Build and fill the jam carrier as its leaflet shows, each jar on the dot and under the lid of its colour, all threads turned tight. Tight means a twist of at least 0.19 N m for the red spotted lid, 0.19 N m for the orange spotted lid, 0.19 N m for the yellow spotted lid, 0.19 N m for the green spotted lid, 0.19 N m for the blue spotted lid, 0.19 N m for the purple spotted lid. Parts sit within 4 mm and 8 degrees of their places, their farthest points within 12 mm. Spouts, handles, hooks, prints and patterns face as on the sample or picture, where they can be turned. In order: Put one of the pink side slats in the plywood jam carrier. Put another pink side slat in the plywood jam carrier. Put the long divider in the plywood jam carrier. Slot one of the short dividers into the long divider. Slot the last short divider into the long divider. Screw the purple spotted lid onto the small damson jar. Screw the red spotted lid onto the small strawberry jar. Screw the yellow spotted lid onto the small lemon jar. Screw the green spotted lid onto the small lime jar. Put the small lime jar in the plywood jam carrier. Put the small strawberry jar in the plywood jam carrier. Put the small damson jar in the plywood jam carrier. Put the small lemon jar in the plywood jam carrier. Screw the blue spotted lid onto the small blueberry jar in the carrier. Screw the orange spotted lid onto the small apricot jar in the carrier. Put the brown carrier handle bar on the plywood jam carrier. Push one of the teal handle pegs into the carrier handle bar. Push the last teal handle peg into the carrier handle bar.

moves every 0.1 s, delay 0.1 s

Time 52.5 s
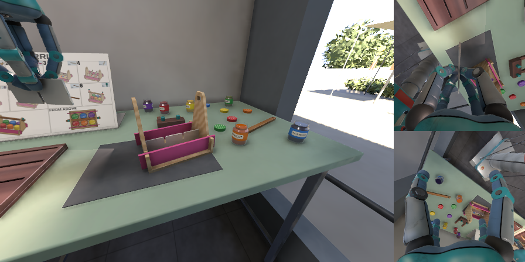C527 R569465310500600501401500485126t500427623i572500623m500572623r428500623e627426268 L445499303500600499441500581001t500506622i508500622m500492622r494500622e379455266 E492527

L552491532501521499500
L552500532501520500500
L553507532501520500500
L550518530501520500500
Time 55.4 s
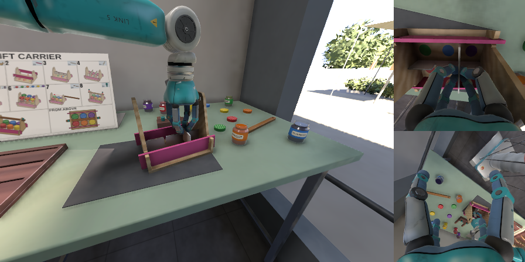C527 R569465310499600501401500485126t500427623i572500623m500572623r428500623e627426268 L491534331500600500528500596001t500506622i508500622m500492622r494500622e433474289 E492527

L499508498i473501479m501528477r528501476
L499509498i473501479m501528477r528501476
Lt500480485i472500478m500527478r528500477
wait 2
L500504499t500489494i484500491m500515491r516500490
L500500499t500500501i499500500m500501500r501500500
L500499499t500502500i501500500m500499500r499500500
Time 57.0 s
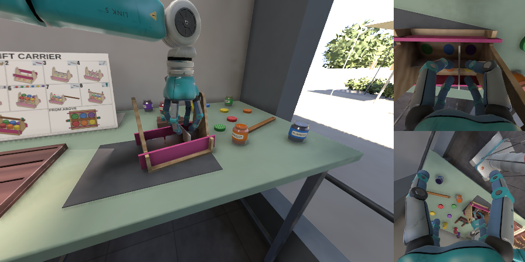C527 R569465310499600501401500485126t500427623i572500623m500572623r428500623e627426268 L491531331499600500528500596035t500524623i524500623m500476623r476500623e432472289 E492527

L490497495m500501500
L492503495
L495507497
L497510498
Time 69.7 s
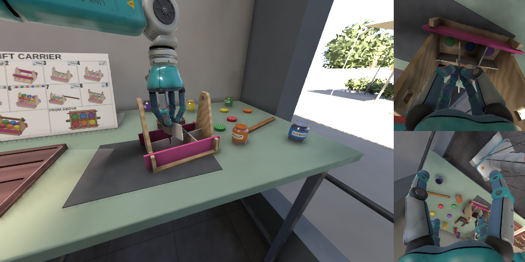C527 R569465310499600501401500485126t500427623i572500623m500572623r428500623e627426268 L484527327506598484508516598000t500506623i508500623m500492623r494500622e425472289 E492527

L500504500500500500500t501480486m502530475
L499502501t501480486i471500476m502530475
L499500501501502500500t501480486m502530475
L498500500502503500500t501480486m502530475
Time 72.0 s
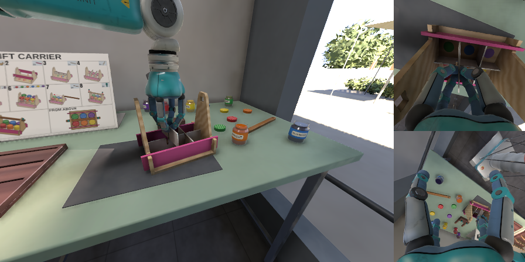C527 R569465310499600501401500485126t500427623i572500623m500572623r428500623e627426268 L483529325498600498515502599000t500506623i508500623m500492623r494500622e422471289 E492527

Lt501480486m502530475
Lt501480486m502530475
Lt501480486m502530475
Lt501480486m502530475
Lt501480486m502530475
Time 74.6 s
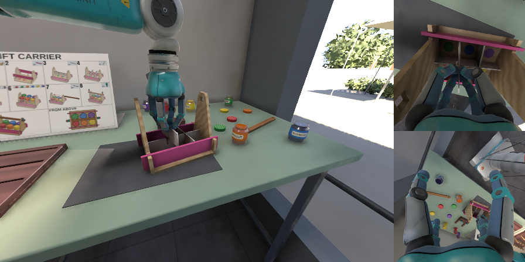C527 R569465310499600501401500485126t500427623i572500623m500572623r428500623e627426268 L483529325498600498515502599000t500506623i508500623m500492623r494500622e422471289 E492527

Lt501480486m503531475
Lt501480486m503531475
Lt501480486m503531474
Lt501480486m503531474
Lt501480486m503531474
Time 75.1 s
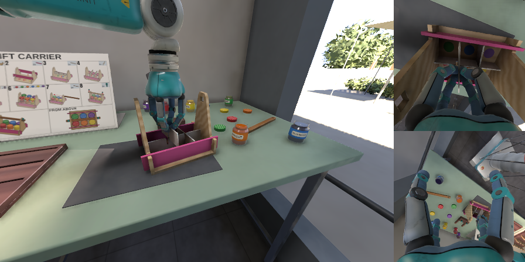C527 R569465310499600501401500485126t500427623i572500623m500572623r428500623e627426268 L483529325498600498515502599000t500506623i508500623m500492623r494500622e422471289 E492527

Lt501480486m503531474
Lt501480486m503531474
Lt501480486m503531474
Lt501480486m503531474
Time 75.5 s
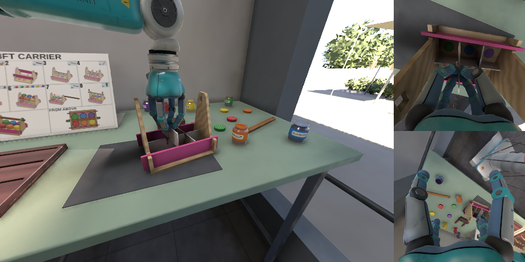C527 R569465310499600501401500485126t500427623i572500623m500572623r428500623e627426268 L483529325498600498515502599000t500506623i508500623m500492623r494500622e422471289 E492527

Lt501480486m503531474
Lt501480486m503531474
Lt501480486m503531474
Lt501480486m503531474
Lt501480486m503531474
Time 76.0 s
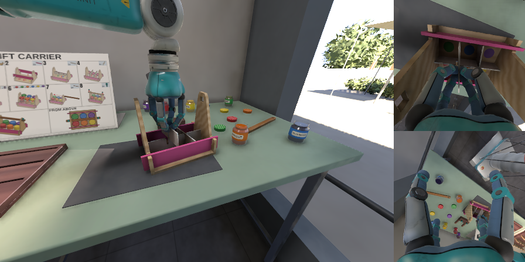C527 R569465310499600501401500485126t500427623i572500623m500572623r428500623e627426268 L483529325498600498515502599000t500506623i508500623m500492623r494500622e422471289 E492527

Lt501480486m503531474
Lt501480486m503531474
Lt501480486m503531474
Lt501480486m503531474
Lt502480486m503531474
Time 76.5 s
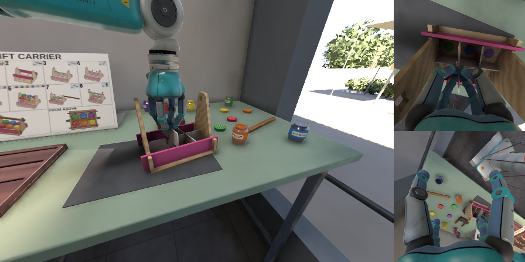C527 R569465310499600501401500485126t500427623i572500623m500572623r428500623e627426268 L483529325498600498515502599000t500506623i508500623m500492623r494500622e422471289 E492527

Lt502480486m503531474
Lt502480486m503531474
Lt502480486m503531474
Lt502480486m503531474
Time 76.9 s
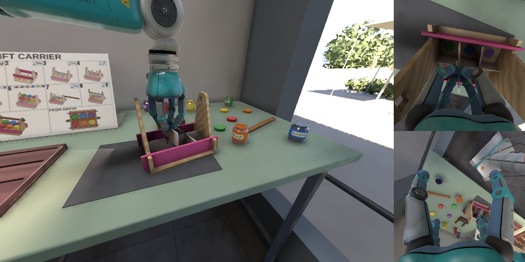C527 R569465310499600501401500485126t500427623i572500623m500572623r428500623e627426268 L483529325498600498515502599000t500506623i508500623m500492623r494500622e422471289 E492527

Lt502480486m503531474r527499478
Lt502480486m503531474
Lt502480486m503531474
Lt502480486m503531474
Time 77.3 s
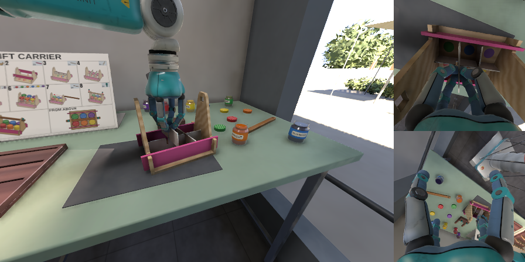C527 R569465310499600501401500485126t500427623i572500623m500572623r428500623e627426268 L483529325498600498515502599000t500506623i508500623m500492623r494500622e422471289 E492527

Lt502480486m504531474
Lt502480486m504531474r527499478
Lt502480486m504531474r527499478
Lt502480486m504531474r527499478
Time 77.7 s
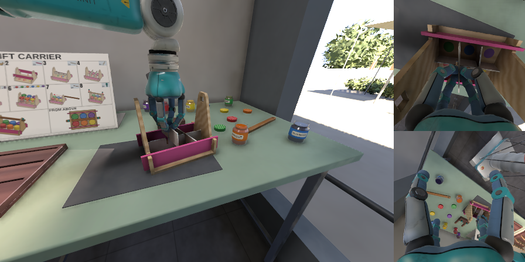C527 R569465310499600501401500485126t500427623i572500623m500572623r428500623e627426268 L483529325498600498515502599000t500506623i508500623m500492623r494500622e422471289 E492527

Lt502480486m504531474r527499478
Lt502480486m504531474
Lt502480486m504531474
Lt502480486m504531474
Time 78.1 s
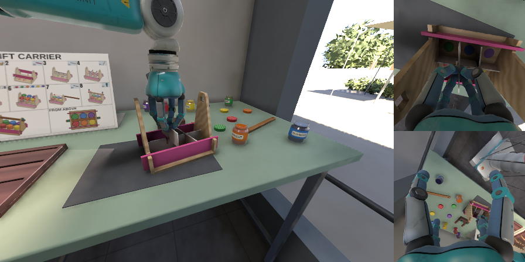C527 R569465310499600501401500485126t500427623i572500623m500572623r428500623e627426268 L483529325498600498515502599000t500506623i508500623m500492623r494500622e422471289 E492527

Lt502480486m504531474
Lt502481486m504531474
Lt502481486m504531474
Lt502481486m504531474r526499478
Lt502481487i471499476m504531474r526499478
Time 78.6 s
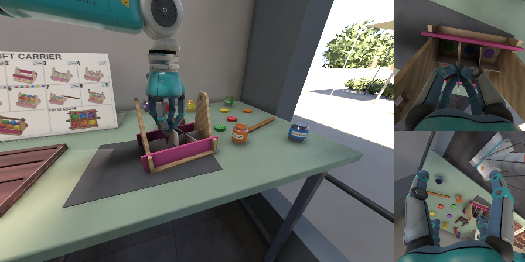C527 R569465310499600501401500485126t500427623i572500623m500572623r428500623e627426268 L483529325498600498515502599000t500506623i508500623m500492623r493500622e422471289 E492527

Lt502481487i471499476m504531474r526499478
Lt502481487i471499476m504531474r526499478
Lt502481487i471499476m504531474r526499478
Lt502481487i471499476m504531474r526499478
Lt502481487i471499476m504531474
Lt502481487i471499476m504531474
Lt502481487i471499476m504531474
Lt502481487i471499476m504531474
Lt502481487m504531474
Lt502481487m504531474r526499479
Lt502481487m504531474r526499479
Lt502481487m504531474r526499479
Lt502481487m504531474r526499479
L500497500t502481487m504531474r526499479
L500495500500501500500t502481487m504531474r526499479
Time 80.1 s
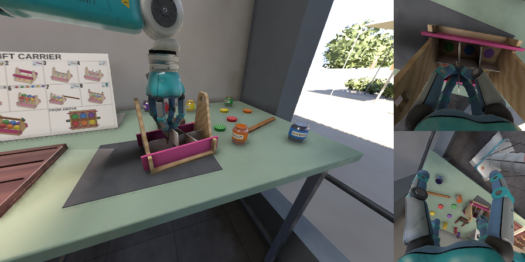C527 R569465310499600501401500485126t500427623i572500623m500572623r428500623e627426268 L483529325498600498515502599000t500506623i508500623m500492623r493500622e422471289 E492527

L498494498501503500500t502481487m504531474r526499479
L496494497501505500500t502481487m504531474r526499479
L496497497500506500500t502481487m504531474r526499479
L498502498500506501500t502481487m504531474r526499479
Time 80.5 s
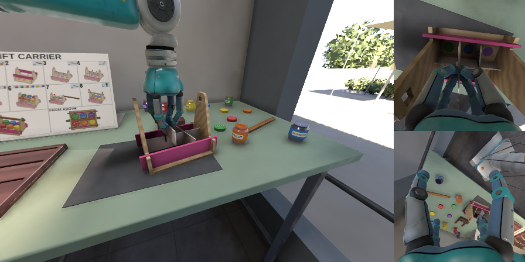C527 R569465310499600501401500485126t500427623i572500623m500572623r428500623e627426268 L482527325498600499521501598000t500506623i508500623m500492623r493500622e421470288 E492527

L499506498500505501500t502481487m504531474r526499479
L499508498500504500500t502481487m504531474r526499479
L499510499500503500500t502481487m504531474r526499479
L500511499500502500500t502481487m504531474r526499479
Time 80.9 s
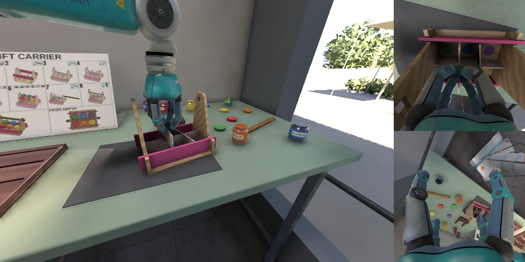C527 R569465310499600501401500485126t500427623i572500623m500572623r428500623e627426268 L481530325497600500527501596000t500506623i508500623m500492623r493500622e421471288 E492527

L500511499t502481487m504531474r526499479
L499511499t502481487m504531474r526499479
L499511498t502481487m504531474r526499479
L498513498t500479484m500530475r527500477
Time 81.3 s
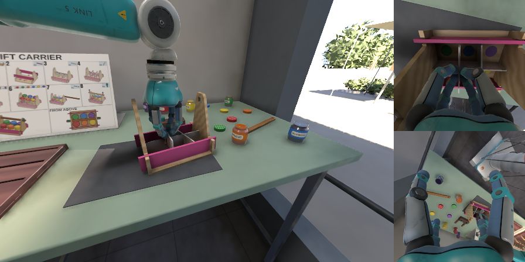C527 R569465310499600501401500485126t500427623i572500623m500572623r428500623e627426268 L482533325497600500529501596000t500506623i507500623m500492623r493500622e421473289 E492527

L498514499
hold
L498513498
hold
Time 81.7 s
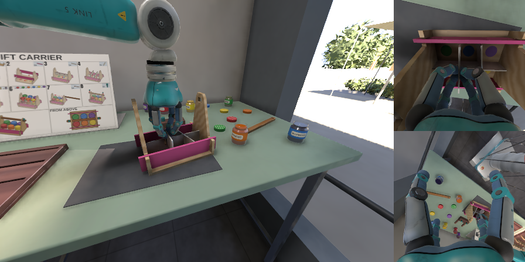C527 R569466310499600501401500485126t500427623i572500623m500572623r428500623e627427269 L482533325497600500529500596000t500506622i507500622m500492623r493500622e420473289 E492527

hold
hold
hold
hold
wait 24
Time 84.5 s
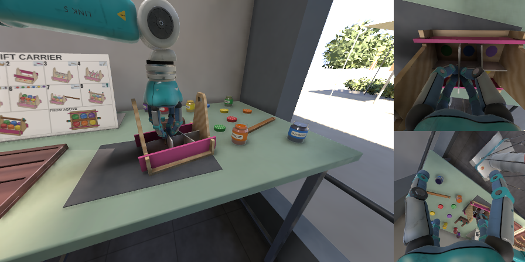C527 R569465310499600501401500485126t500427623i572500623m500572623r428500623e627426268 L481533325497600500529500596000t500506622i507500622m500492623r493500622e420473289 E492527

hold
hold
hold
hold
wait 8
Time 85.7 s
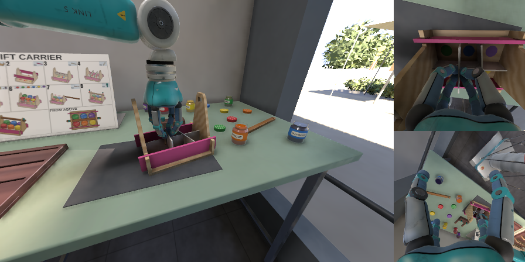C527 R569465310499600501401500485126t500427623i572500623m500572623r428500623e627426268 L481533325497600500529500596000t500506622i507500622m500492623r493500622e420473289 E492527

hold
hold
hold
hold
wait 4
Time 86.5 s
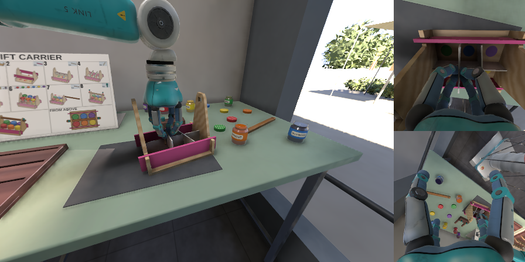C527 R569465310499600501401500485126t500427623i572500623m500572623r428500623e627426268 L481533325497600500529500596000t500506622i507500622m500492623r493500622e420473289 E492527

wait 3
L499510499
L499507499
L499502499
L500497499
L500493499
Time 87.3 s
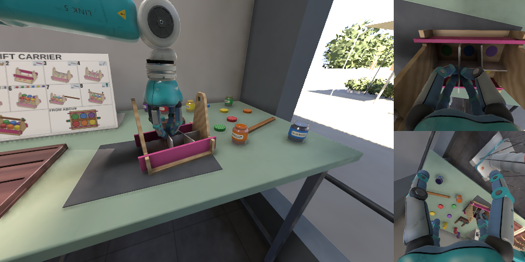C527 R569465310499600501401500485126t500427623i572500623m500572623r428500623e627426268 L481533324497600500529501596000t500506622i507500622m500492623r493500622e420472288 E492527

L500488500
L500487500
L500488499
L501490499
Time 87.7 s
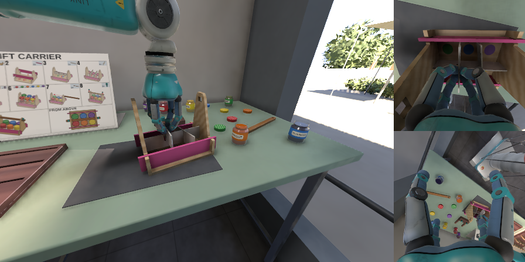C527 R569465310499600501401500485126t500427623i572500623m500572623r428500623e627426268 L481529324497600499529501596000t500506622i507500622m500492623r493500622e420470288 E492527

L501493499
L500496499
hold
hold
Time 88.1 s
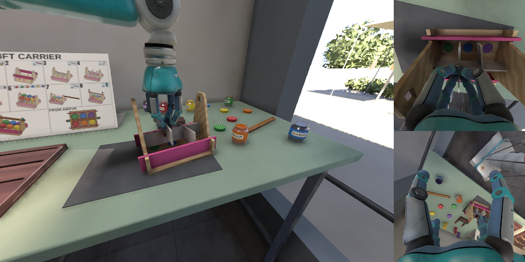C527 R569465310499600501401500485126t500427623i572500623m500572623r428500623e627426268 L482527324497600499529501596000t500506622i507500622m500492623r493500622e420469288 E492527

hold
R498500499501499500500t500508500i492500500m500492500r508500500 L500499500t500472476i463500462m500538461r536500464
R496502499502497500500t500512500i488500500m500488500r512500500 L500500500t500469472i461500457m500540455r538500458
R493505500504495500500t500511500i489500500m500489500r511500500 L500501500i461500456r538500457
R490508500505493501500t500508499i490500499m500490499r510500499 L500503500501500501500m500541454
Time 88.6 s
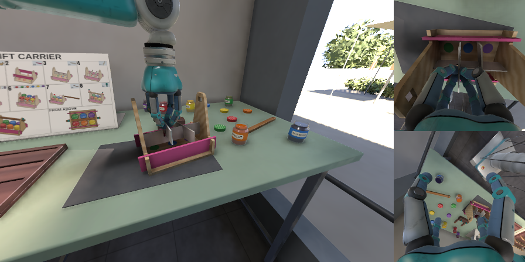C527 R569466310499600502401500483117t500435624i565500624m500565624r435500624e627426268 L481527324497600499529501596000t500505622i507500622m500492623r493500622e420469288 E492527

R485511500507491501500t500506500i490500500m500490500r510500500 L500504499
R482514501509489501500t500505500i489500500m500489500r511500500 L501505499
R479516501510486502500t500506500i488500500m500488500r512500500 L500506499
R478518501510485502500t500507500i489500500m500489500r511500500 L500507499
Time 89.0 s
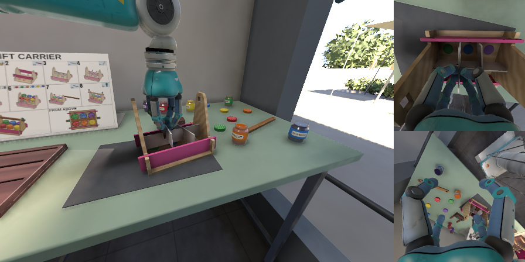C527 R562471311498599512404501471095t500444623i552500623m500552623r448500623e626427270 L482529325496600500529501596000t500505622i507500622m500492623r493500622e421470288 E492527

R478518501511486502500t500508500i489500500m500489500r511500500 L500507499
R478518501511486501500t500508500i488500500m500488500r512500500 L500506500
R478518501511485501500t500508500i488500500m500488500r512500500 L500503499
R478518501511485502500t500509500i487500500m500487500r513500500 L500501499
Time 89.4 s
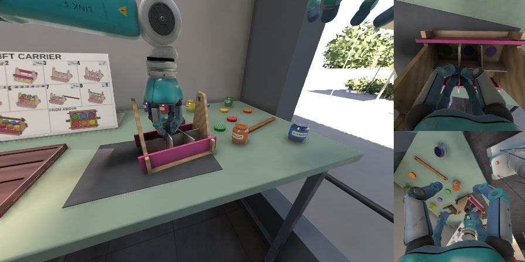C527 R551481312490595528415507449069t500455623i537500624m500537624r463500624e624429274 L482533325496600500529501596000t500505622i507500622m500492623r493500622e421472288 E492527

R478518501511485502500t500512500i487500500m500487500r513500500e494502509
R478518501511485502500t500512500i494500500m500494500r506500500
R478518501511486502500t500513500i494500500m500494500r506500500
R478518501510486501500t500508500i497500499m500497499r503500499
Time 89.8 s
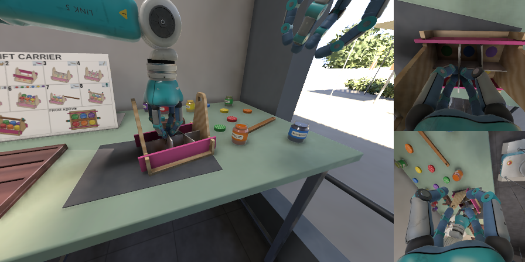C527 R542488313481590539426514434045t500467623i525500624m500525624r475500624e622430277 L481533325496600500529501596000t500505622i507500622m500492623r493500622e421472288 E492527

R478518502511485501500t500509497i483500494m500483494r517500494
R478519502511485502500t500504500i498500500m500498500r502500500
R479519501511486502500t500508497i490500496m500490496r510500496
R479518501511486502500t500517493i481500489m500481489r519500489
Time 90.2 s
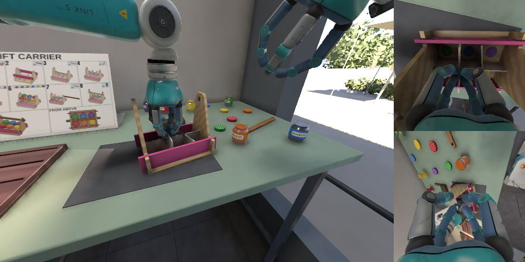C527 R532496315470583548442524422025t500478622i516500621m500516621r484500621e618434284 L482533325496600500529501596000t500505622i507500622m500492623r493500622e421472288 E492527

R479517502510486502500t500499501i506500502m500506502r494500502e489514515
R480517503509487501500i512500505m500512505r488500505
R481517505508490501500
R483517506507492501500
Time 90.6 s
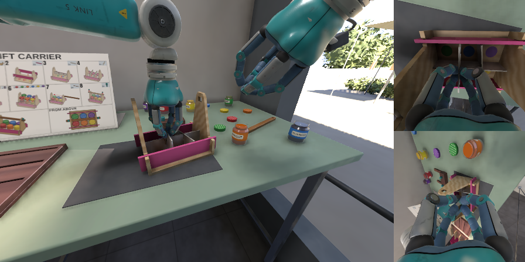C527 R523504316458574552458535416020t500482622i515500621m500515621r485500621e613440291 L481533325496600500529501596000t500505622i507500622m500492623r493500622e421472288 E492527

R486515507505494501500
R488515508503496500500
R489514509
R491511509e490509508
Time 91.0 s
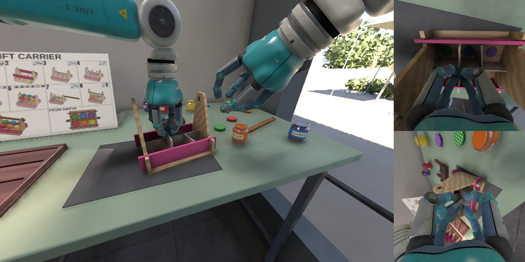C527 R516512319452570553466541416030t500478623i521500623m500521623r479500623e608449297 L481533325496600500529501596000t500505622i507500622m500492623r493500622e421472288 E492527

R493509508e492506506
R495507506e494507505
R496504503e496506503
R498502501e497502502
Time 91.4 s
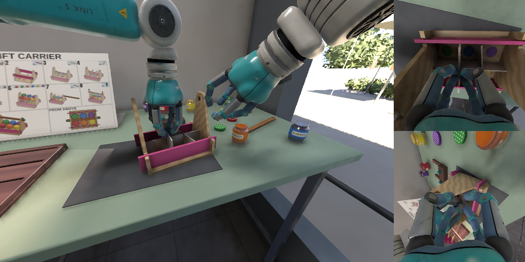C527 R513517323453570553466541416030t500478623i521500623m500521623r479500623e605453300 L481533325496600500529501596000t500505622i507500622m500492623r493500622e421472288 E492527

R499500500
hold
L500500499
hold
